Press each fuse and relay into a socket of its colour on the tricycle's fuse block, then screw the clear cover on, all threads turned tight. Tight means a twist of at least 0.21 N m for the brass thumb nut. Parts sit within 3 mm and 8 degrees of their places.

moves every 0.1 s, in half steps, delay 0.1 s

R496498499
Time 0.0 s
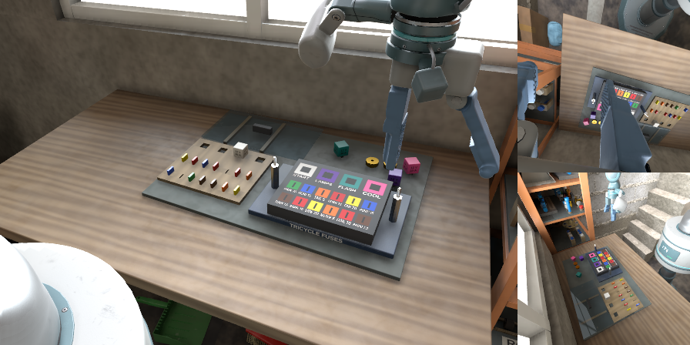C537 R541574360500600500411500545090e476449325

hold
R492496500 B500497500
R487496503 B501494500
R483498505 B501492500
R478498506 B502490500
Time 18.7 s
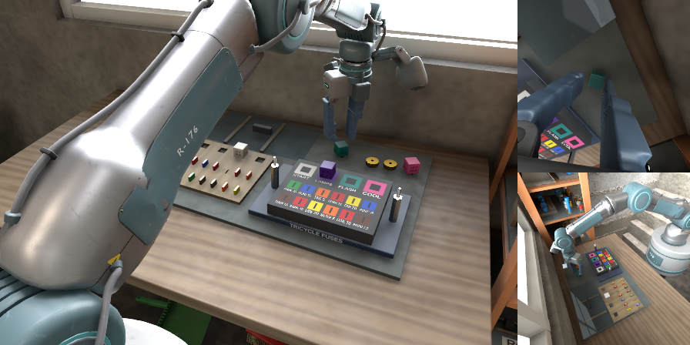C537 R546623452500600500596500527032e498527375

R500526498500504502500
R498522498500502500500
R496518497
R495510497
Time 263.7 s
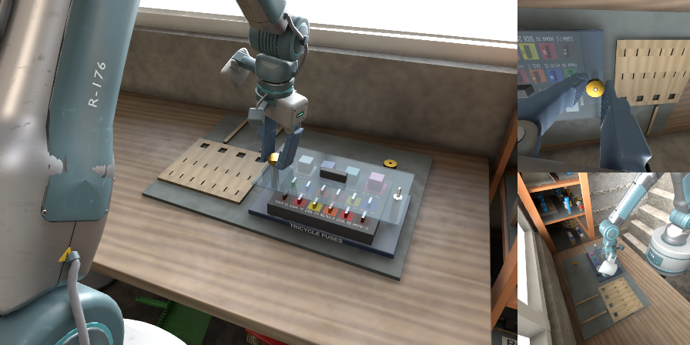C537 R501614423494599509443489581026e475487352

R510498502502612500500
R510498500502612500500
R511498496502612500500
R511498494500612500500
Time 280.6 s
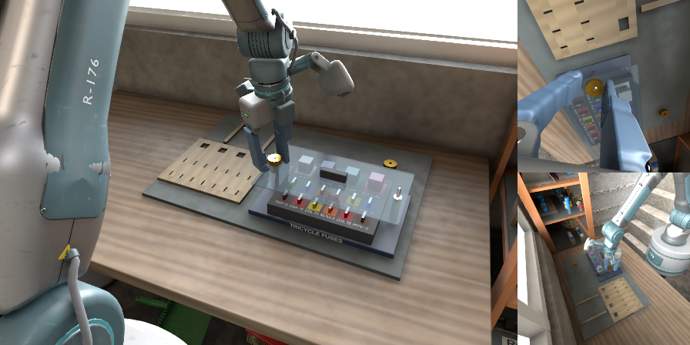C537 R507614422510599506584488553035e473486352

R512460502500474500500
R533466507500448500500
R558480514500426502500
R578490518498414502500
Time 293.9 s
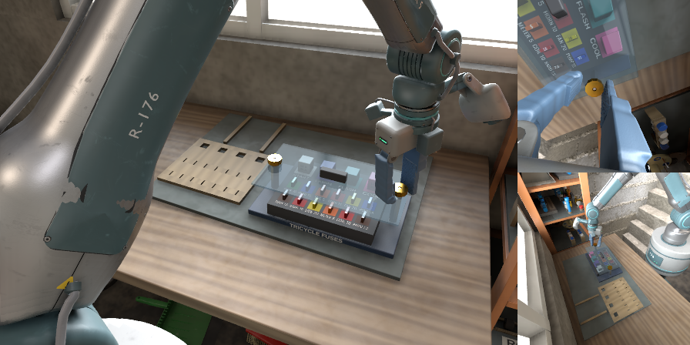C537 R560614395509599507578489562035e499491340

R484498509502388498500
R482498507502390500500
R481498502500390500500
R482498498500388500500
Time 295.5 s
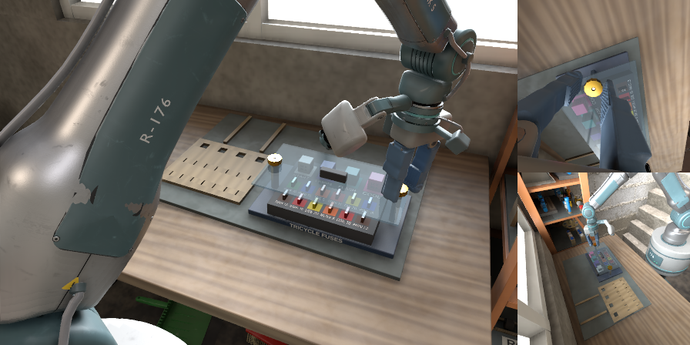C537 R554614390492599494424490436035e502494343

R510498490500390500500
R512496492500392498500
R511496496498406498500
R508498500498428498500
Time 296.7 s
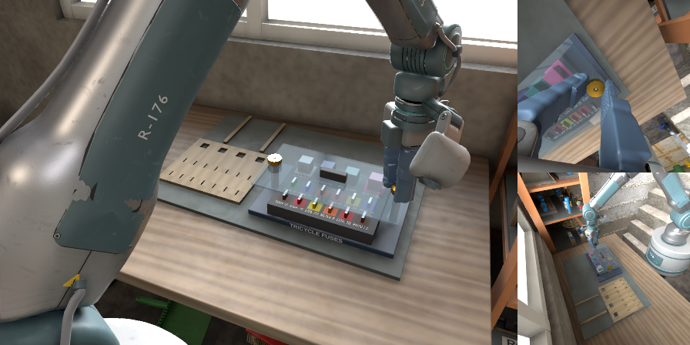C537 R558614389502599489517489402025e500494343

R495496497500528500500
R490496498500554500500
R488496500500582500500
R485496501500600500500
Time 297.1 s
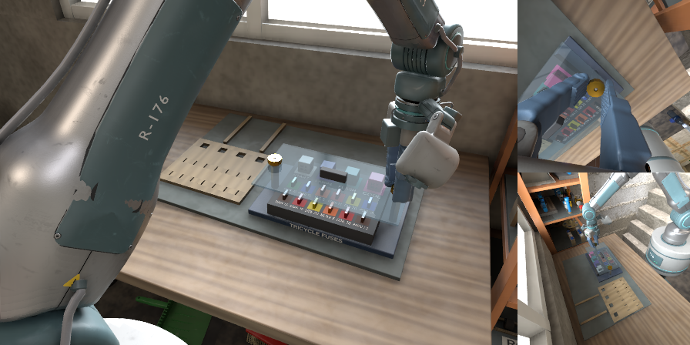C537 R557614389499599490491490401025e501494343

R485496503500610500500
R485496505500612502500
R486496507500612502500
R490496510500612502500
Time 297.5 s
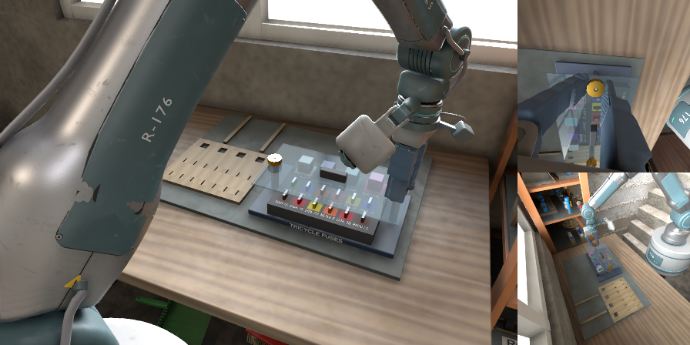C537 R555614391492599494425490435025e502494342

R492496511500612502500
R494496511500612502500
R496496511500612502500
R498496512500612502500
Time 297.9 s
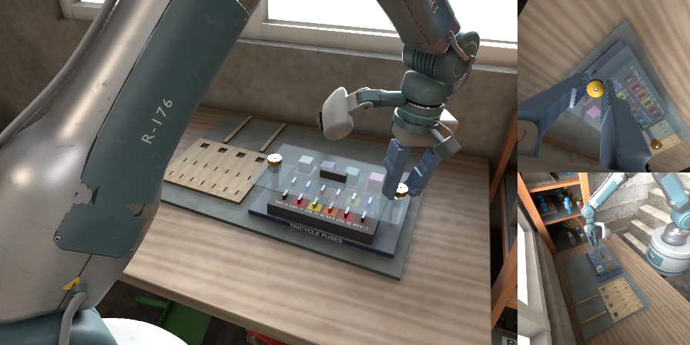C537 R554614393490599502401490508025e502494341

R502496511502612502500
R504496509502612502500
R505496507502612502500
R507496506502612502500
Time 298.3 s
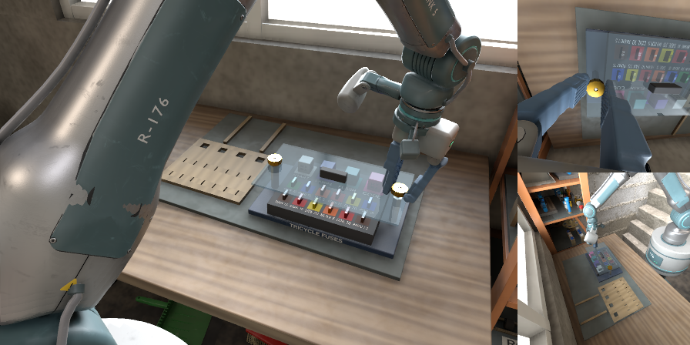C537 R555614396494599509436489576025e501492340

R507496504502612500500
R508496502502612500500
R509496498502612500500
R509496496502612500500
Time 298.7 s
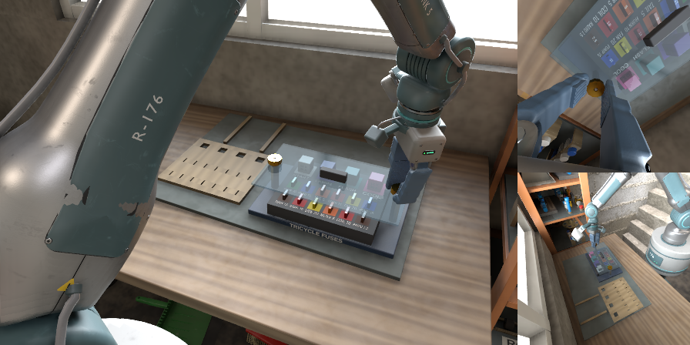C537 R558614396502599511510489599025e500491340

R508496493502612500500
R506496491502612500500
R504496489500612500500
R502496488500612500500
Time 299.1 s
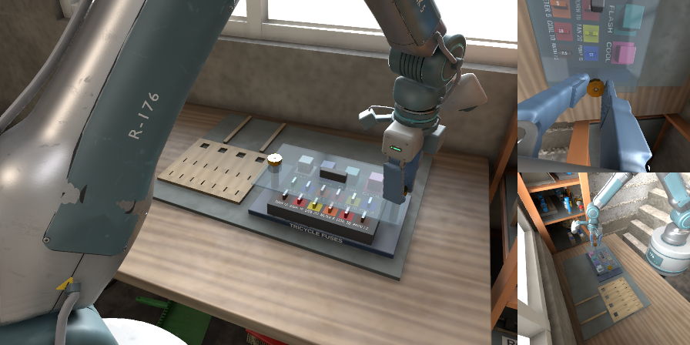C537 R560614395509599507578489562025e499491340

R501496486500612500500
R499496487500608500500
R497496487500594500500
R496496491500574500500
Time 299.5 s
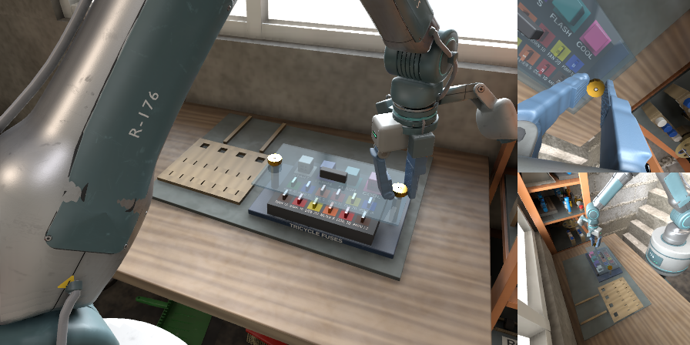C537 R561614392511599500599489490025e499491341

R497496493498542500500
hold
hold
R498496500500500498500
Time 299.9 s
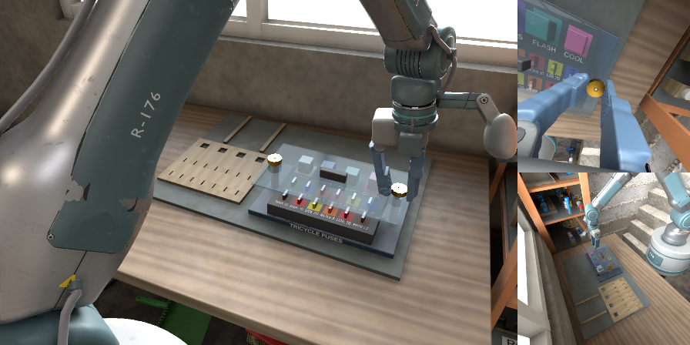C537 R561614392510599497593489465025e499492342

hold
hold
R498496500500500500510
hold
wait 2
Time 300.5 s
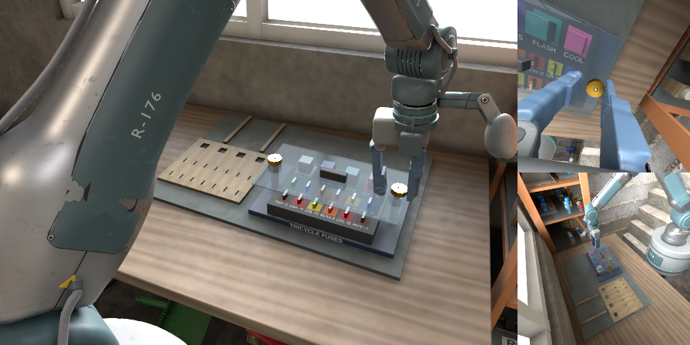C537 R561614392510599497593489465035e499492342

hold
R498496498
R500496498500496498500
R502496500500474498500
R501496506500446500500
R500496510500418500500
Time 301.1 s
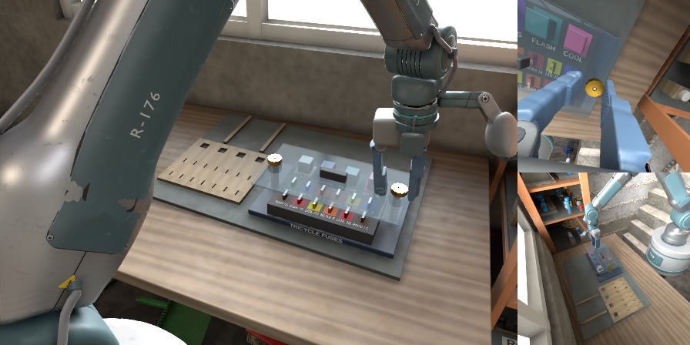C537 R561614392511599498596489476035e499492341

R497498514500400500500
R493498513500390498500
R491498514502388500500
R489496512502388500500
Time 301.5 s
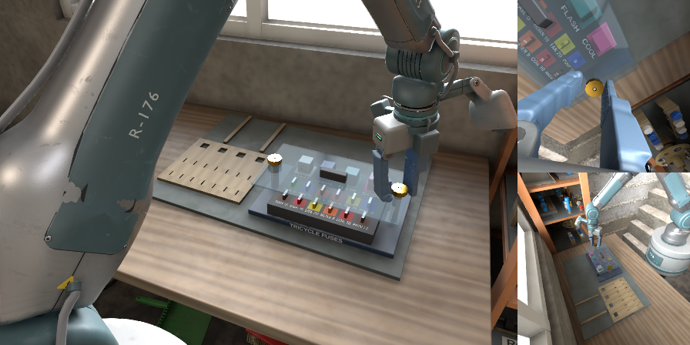C537 R561614395510599505589488545035e499491340

R487498512502388500500
R484496509502388498500
R482496507500388500500
R482496500500388500500
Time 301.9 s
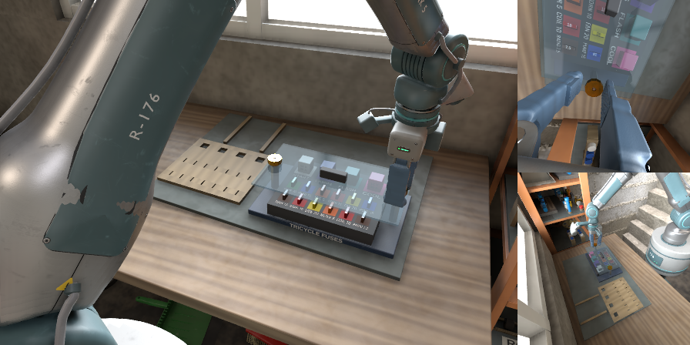C537 R558614397504599511530488595035e500491340

R482498498500390500500
R483498494502390500500
R481498492502388500500
R484498490500388500500
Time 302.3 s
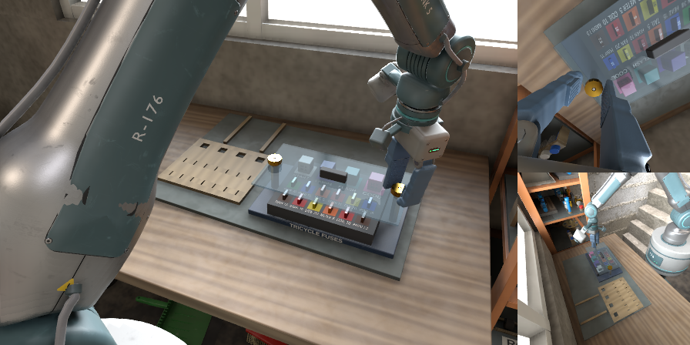C537 R555614396495599511454488588035e501492340

R486496489500388500500
R489496485500388500500
R492498482500390500500
R495498483500390500500
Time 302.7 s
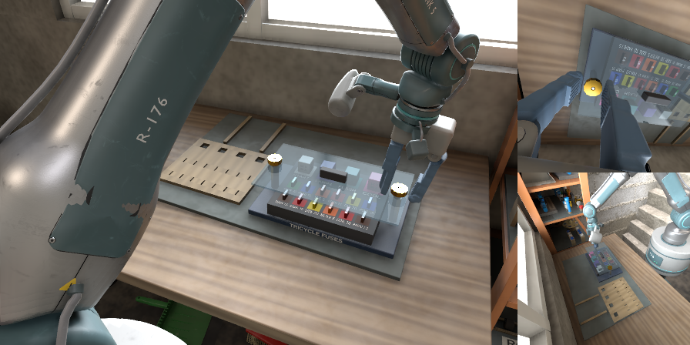C537 R553613394490599504405489528035e502493341

R499498484498390500500
R501498484498388500500
R503498484500388500500
R507496487500388500500
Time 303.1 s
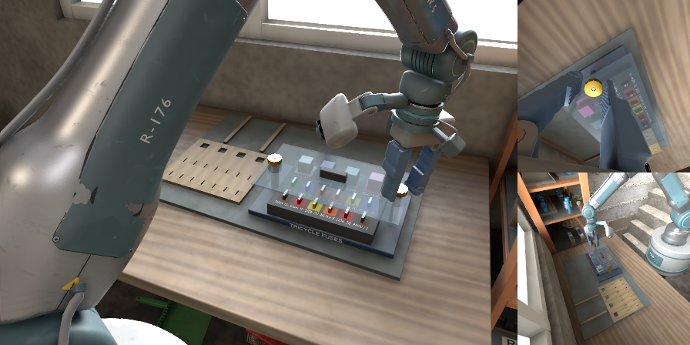C537 R553614391490599495413489452035e502494342

R509496488500390498500
R510496492498390498500
R512498492498392498500
R511498496498406500500
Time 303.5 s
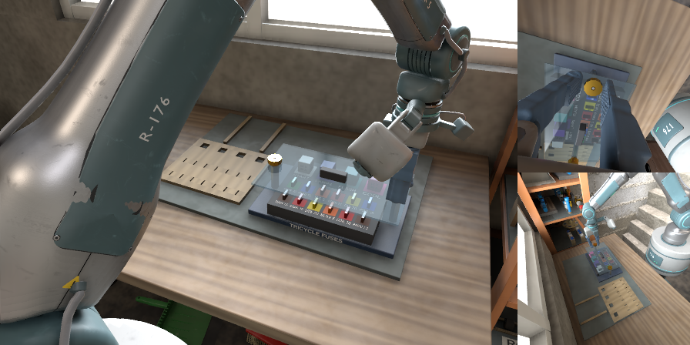C537 R556614389497599490473490404035e501494343

R509498498500428500500
R504496503500458498500
R499496504500484498465
hold
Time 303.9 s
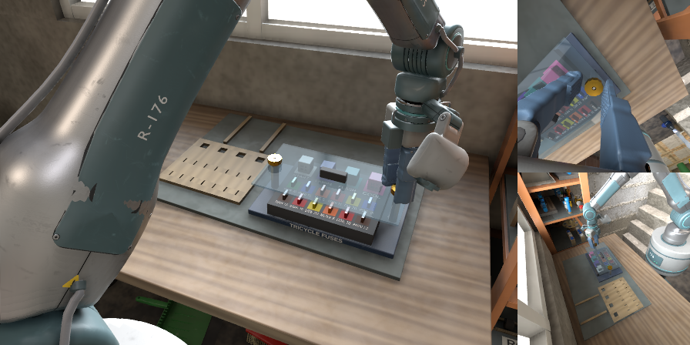C537 R558614389502599490517489402035e500493343

hold
R498498500
hold
hold
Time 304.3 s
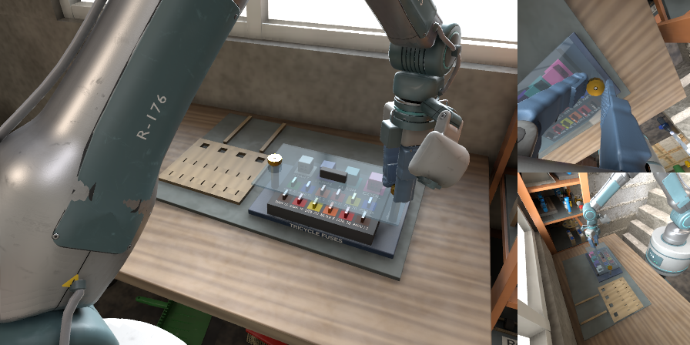C537 R558614389502599489517489402026e500494343

R498498500500506500500
R496498499500528500500
R492498498500554500500
R488498500500582500500
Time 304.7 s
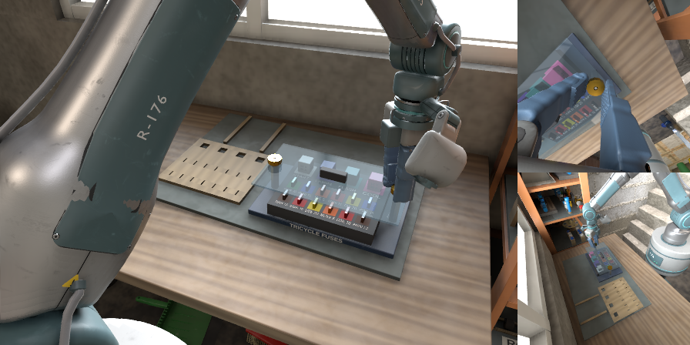C537 R557614389501599489504489401026e501494343

R487498501500600500500
R487498503500610500500
R487498505500612500500
R488498508500614500500
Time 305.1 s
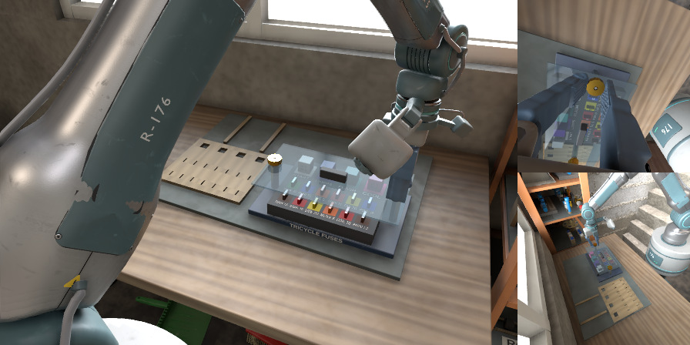C537 R555614390493599491439489421026e502495343

R490498508500614500500
R492498509500612500500
R496498509500612500500
R498498510502612500500
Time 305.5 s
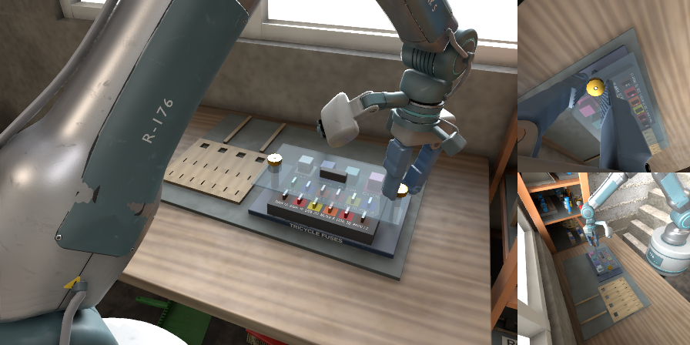C537 R554614393489599499401489488026e502494342

R500498510500612500500
R502498509500612500500
R503498507500614500500
R505498505500614500500
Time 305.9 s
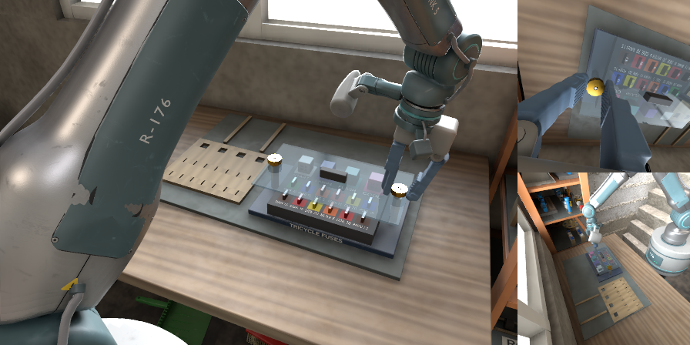C537 R555614395492599507422489562026e502493340

R505498503500612500500
R506498501500612500500
R506498499500612500500
R507498497500614500500
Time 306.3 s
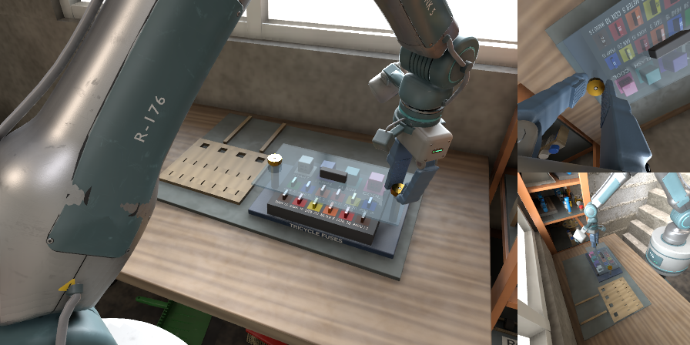C537 R557614396499599511490488599026e500491339

R507498495500614500500
R506498493500612500500
R504498491500612500500
R502498488500612500500
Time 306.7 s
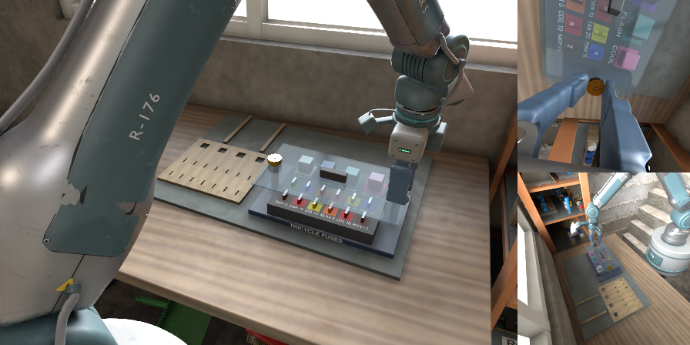C537 R560614395507599509563488576026e499491340

R500498488500612500500
R499498487500612500500
R497498487500610500500
R494498489500596500500
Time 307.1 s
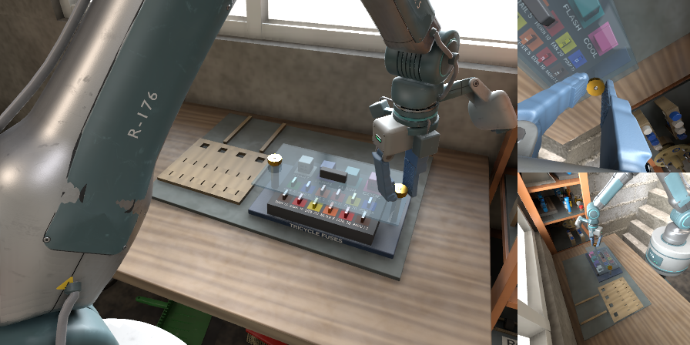C537 R561614393512599502599488509026e498491341

R493498492500574500500
R495498497500542500500
R496498499500516500500
hold
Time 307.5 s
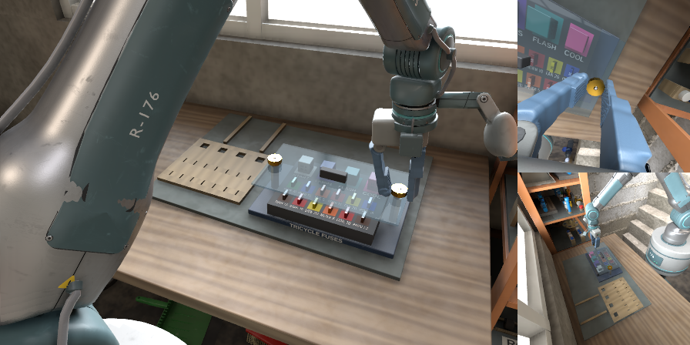C537 R561614391511599497593489465026e499492342

hold
R498498502500500500510
R498498502500500500509
hold
hold
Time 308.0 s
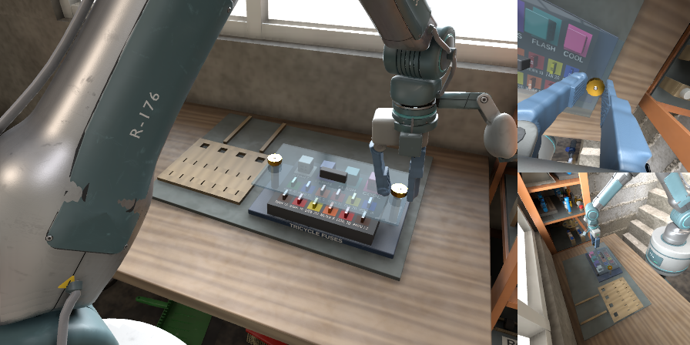C537 R561614391511599497593489465035e499492342

R496498499
R498496498
R500496498500486500500
R502496502500460500500
R500498508500432500500
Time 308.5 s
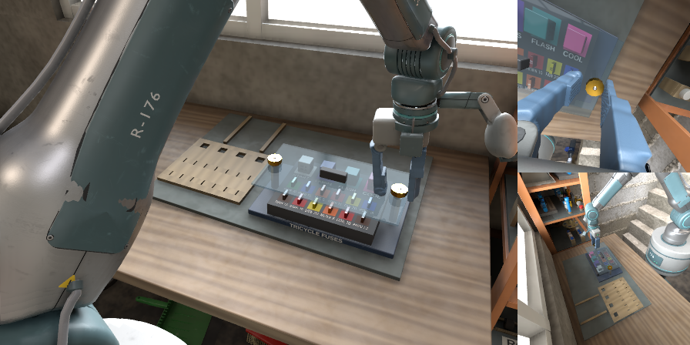C537 R561614391511599497595489471035e499492341

R497498514500408500500
R495496515502394500500
R493496515502388498500
R491496512502388498500
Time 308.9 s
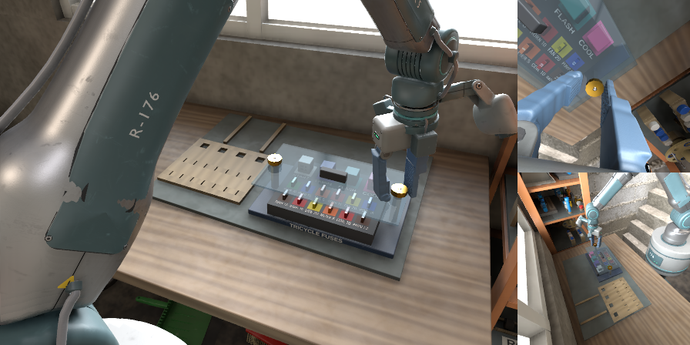C537 R561614394510599504593489536035e499491340

R487498512500388500500
R484498509500388500500
R482498507500388500500
R483496503502390500500
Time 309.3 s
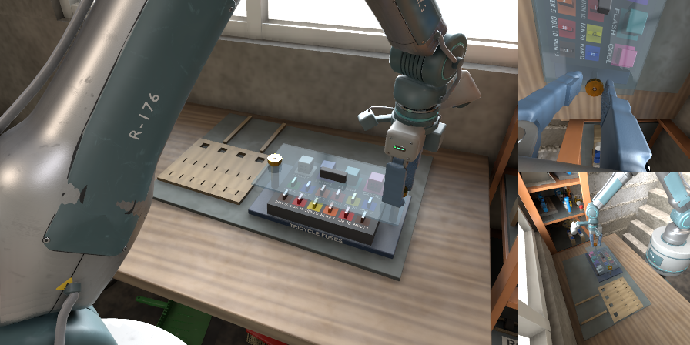C537 R559614397505599510539489591035e500491340

R482496500502390500500
R482498496502388500500
R483498494500388500500
R484498490500388500500
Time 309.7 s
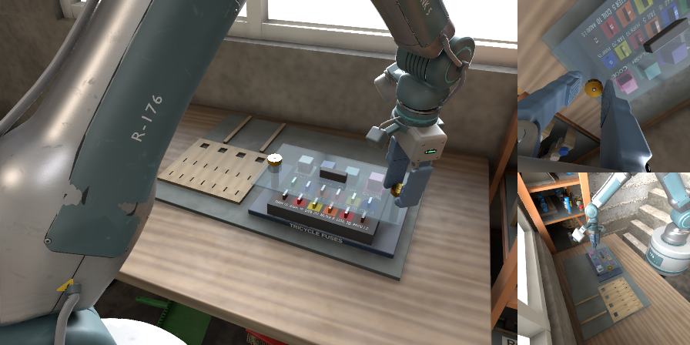C537 R556614396496599511462488592035e501492340

R484496489500388500500
R486496487500388500500
R491498486500390500500
R493498484500390500500
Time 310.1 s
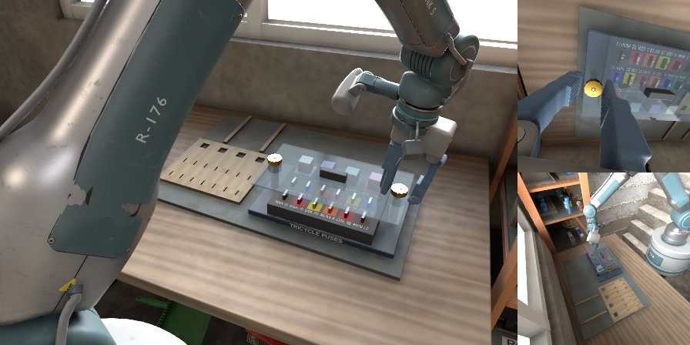C537 R553614394490599505408489537035e502493341

R497498483500390500500
R500496482500388500500
R503498484498388500500
R505498485498388500500
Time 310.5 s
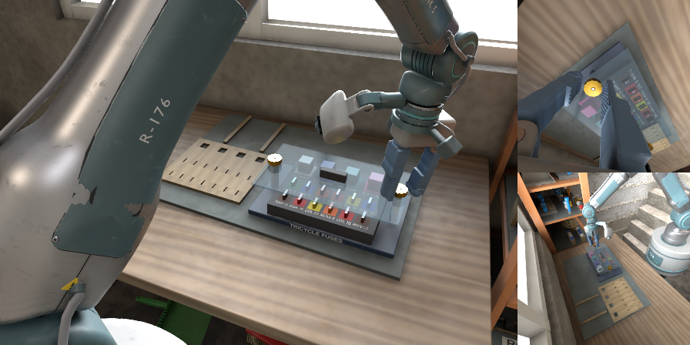C537 R553614391490599497409489461035e502494342

R509498488498390500500
R510496490500390500500
R512496492500388498500
R511496494500398498500
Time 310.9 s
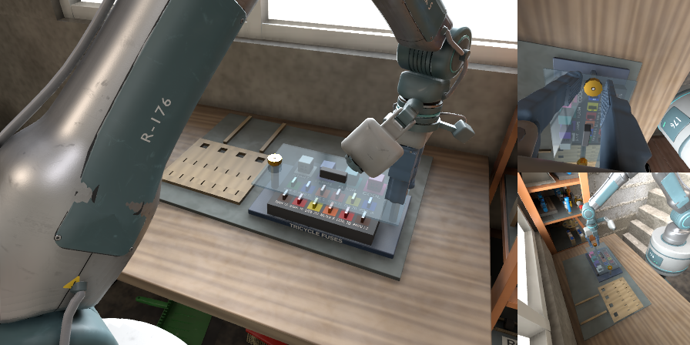C537 R556614389495599490464489407035e501494343

R509498496500416498500
R506498501500444500500
R501498504500474500500
R499498504498492498465
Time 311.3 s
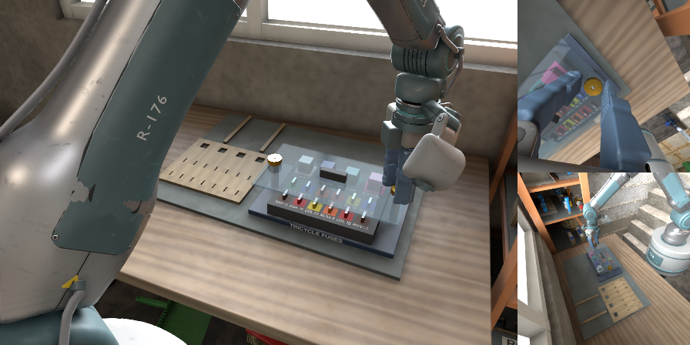C537 R558614389501599490515490402035e501494343

R498496502500500498500
R496496499
hold
hold
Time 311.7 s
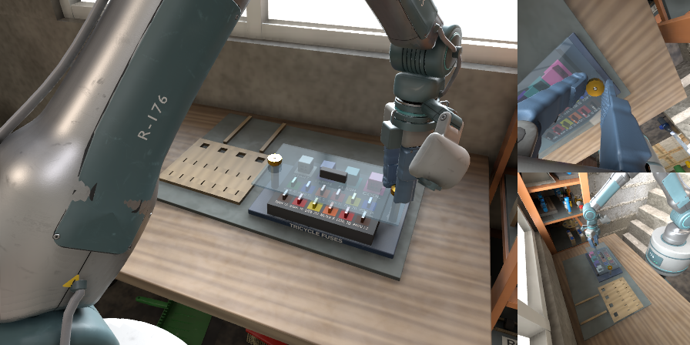C537 R558614389502599490516490402026e500493343

hold
R496496497500514500500
R492496498500540500500
R488496498500570500500
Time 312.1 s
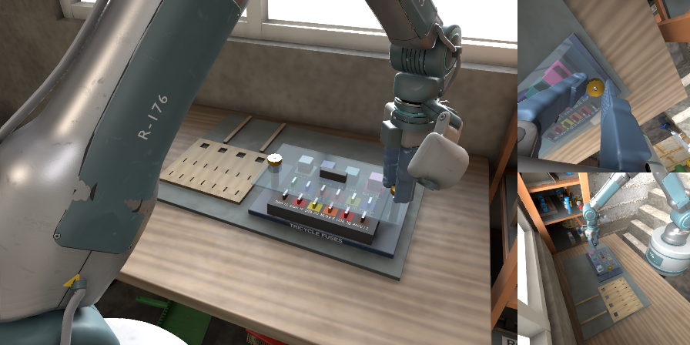C537 R557614389501599490510490401026e500494343

R485496501500592500500
R485496503500606500500
R485496505500610502500
R487496505500612502500
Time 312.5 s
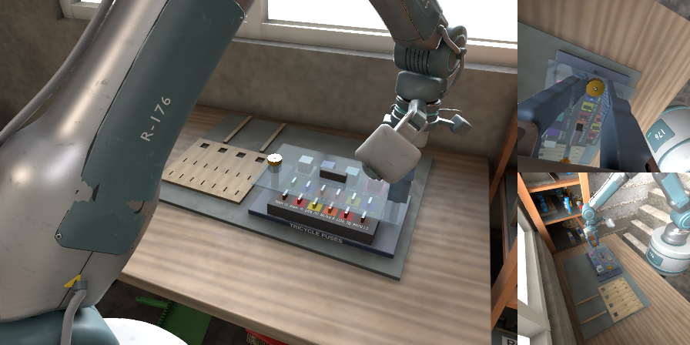C537 R555614390495599491446490416026e502494343

R488496508500612502500
R490496508500612502500
R494496511500610502500
R496496509500610502500
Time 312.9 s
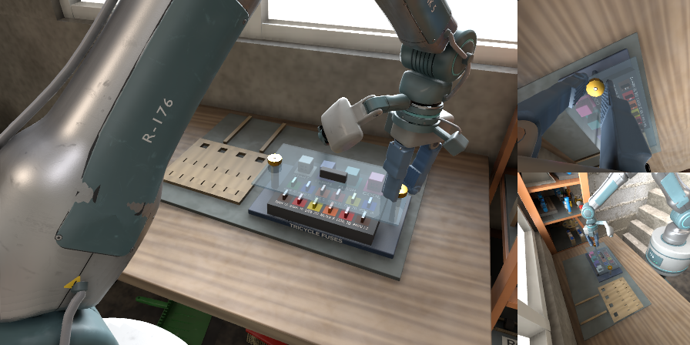C537 R554614392490599498403490479026e502494342

R498496510500612502500
R500496510500612502500
R502496509502612502500
R505496507502612500500
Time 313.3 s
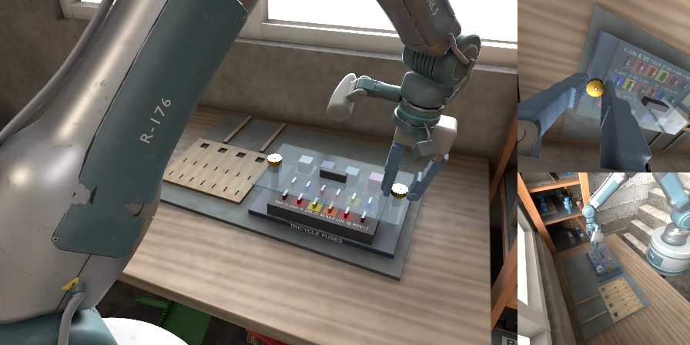C537 R554614395491599506417489554026e502493340

R505496505502612500500
R508496502502612502500
R508496500502612502500
R509496498502612500500
